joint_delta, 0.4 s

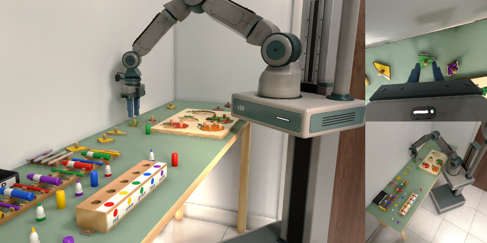R joints 65 56 20 87 -25 42 26, 422 -453 51, 0 0 -100, -86 -51 0, 30. Torso joints 535. Base. Camera 982 878 369, -50 -83 -24, -86 51 1

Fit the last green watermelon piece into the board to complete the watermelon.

R497509494501498487504500 B500500500
